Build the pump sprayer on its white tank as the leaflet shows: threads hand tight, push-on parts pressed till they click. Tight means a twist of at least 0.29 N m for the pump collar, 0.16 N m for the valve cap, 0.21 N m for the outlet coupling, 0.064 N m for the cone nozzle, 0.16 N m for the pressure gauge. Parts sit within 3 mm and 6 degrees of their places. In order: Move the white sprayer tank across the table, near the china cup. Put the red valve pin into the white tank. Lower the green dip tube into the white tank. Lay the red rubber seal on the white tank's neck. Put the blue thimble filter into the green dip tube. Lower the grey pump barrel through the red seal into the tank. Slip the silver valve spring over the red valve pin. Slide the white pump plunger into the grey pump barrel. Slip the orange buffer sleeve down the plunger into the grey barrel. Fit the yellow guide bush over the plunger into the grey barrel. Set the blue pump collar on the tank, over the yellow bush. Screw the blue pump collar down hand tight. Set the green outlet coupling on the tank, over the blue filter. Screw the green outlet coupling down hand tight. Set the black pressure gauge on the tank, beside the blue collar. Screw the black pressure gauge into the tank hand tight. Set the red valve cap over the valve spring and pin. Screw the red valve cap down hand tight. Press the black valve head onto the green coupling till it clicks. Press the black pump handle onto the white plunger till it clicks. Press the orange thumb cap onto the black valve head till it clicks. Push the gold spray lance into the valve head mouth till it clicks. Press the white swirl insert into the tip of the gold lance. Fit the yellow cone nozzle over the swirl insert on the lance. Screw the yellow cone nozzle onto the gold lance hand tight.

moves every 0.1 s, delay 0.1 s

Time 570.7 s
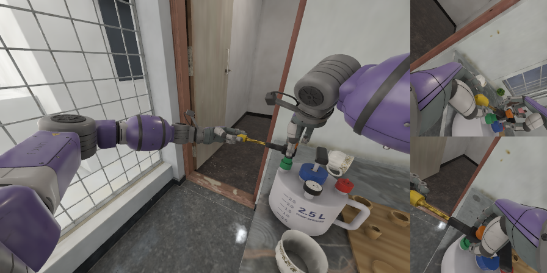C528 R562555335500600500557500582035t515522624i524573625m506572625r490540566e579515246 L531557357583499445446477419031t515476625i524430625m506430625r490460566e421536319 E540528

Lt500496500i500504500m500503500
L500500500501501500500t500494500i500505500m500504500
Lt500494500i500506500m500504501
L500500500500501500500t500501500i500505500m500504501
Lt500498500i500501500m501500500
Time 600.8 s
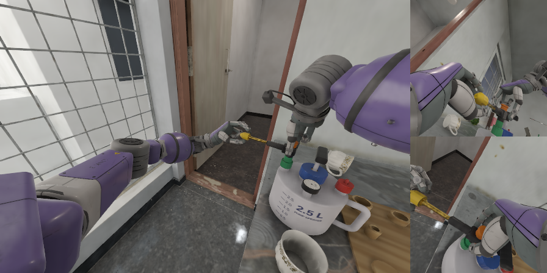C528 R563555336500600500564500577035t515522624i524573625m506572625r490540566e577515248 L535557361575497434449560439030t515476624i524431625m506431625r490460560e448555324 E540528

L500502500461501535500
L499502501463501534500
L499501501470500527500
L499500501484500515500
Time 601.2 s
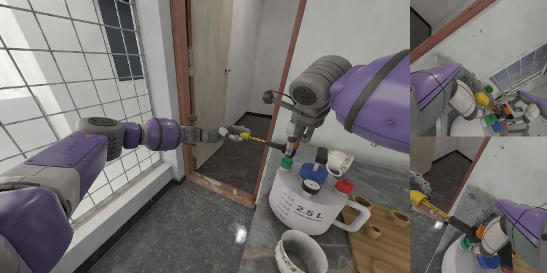C528 R563555336500600500564500577035t515522624i524573625m506572625r490540566e577515248 L535558361575496434435484426031t515476624i524430625m506430625r490459565e433537324 E540528

Lr500500501
hold
hold
L500499500501500500500t501496500i500504500m500505500
L500498500i500505500
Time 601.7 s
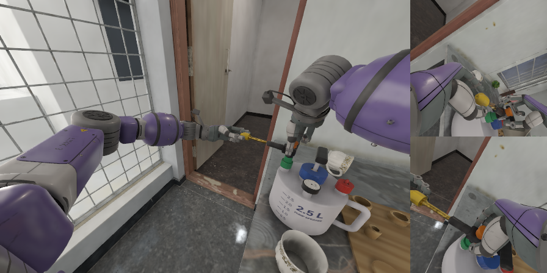C528 R563555336500600500564500577035t515522624i524573625m506572625r490540566e577515248 L535558361575497434435479427031t515476624i524430625m506430625r490459566e433536324 E540528

Lt500496500i500505500m500506500
L500500500500500501500t500501500m500502500
Lt500497499i499501499m500502499r500500499
L500500500502500498500t501491498i499503499m500503498r500500497
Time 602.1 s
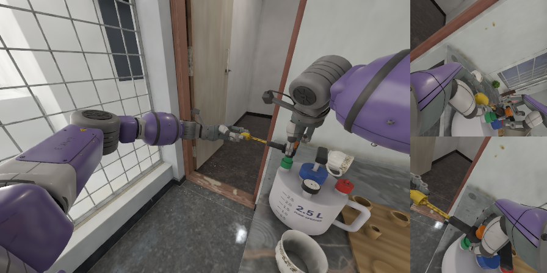C528 R563555336500600500564500577035t515522624i524573625m506572625r490540566e577515248 L535558361575498434435478427023t515473624i524436625m506436626r490459566e433535324 E540528

L500500500515499487500t502483496i499507498m500507497
L500499500528499475500i499508498m500507497r500500497
L500500500536499468500t501486496r500500497e520534502
L500500500539499466500i499509498m500507498
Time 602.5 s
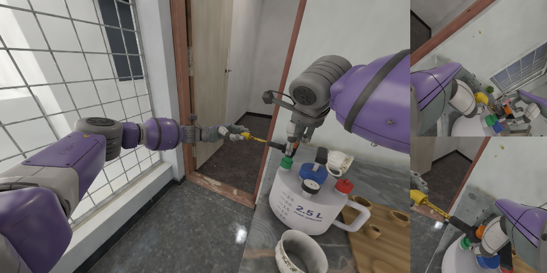C528 R563555336500600500564500577035t515522624i524573625m506572625r490540566e577515248 L535558361575498434435517426017t516469624i524436625m506438624r490459563e437545324 E540528

L500500500538498466500r500500497
L500501500532499470500r500499497
L500501499520500481500
L500500499507500493500r500499497
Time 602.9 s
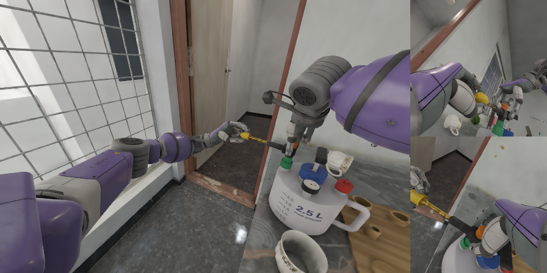C528 R563555336500600500564500577035t515522624i524573625m506572625r490540566e577515248 L535558361576499434456573447017t516470624i524437625m506438625r490459559e451556324 E540528

hold
L500500499
Lr500499499
Lt500489497i499506498m500505498
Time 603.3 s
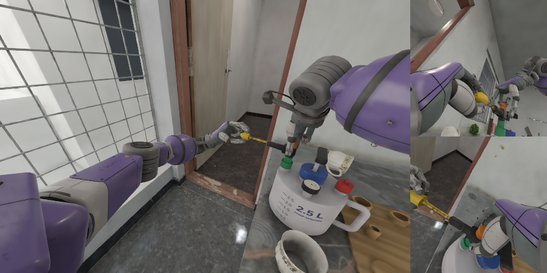C528 R563555336500600500564500577035t515522624i524573625m506572625r490540566e577515248 L535558361575498434461578452017t516470624i524437625m506439625r490458556e455557324 E540528

L500500500t500496499i500502499m500502499
Lt500501500i500499500m500499500r500501501
Lt500501500i500499500m500499500
Lt500502500i500498500m500498500
Lt500502500i500498500m500498500
L500500500498500502500t500505500i500495500m500494500r500500501
L500500500486500512500t500504500r500501505
L500500501473501523500t500502500r500501505
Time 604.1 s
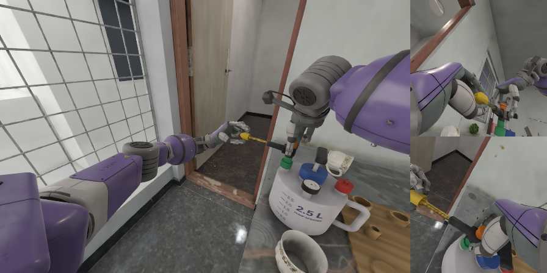C528 R563555336500600500564500577035t515522624i524573625m506572625r490540566e577515248 L535558361575498434459577451025t515474624i524433625m506434625r490458557e454557324 E540528

L499500501466501530500i499499500r500501506e456468500
L500500500461501535500m500499500r500500504
L499501500462501534500r500500503
L499501501466500530500
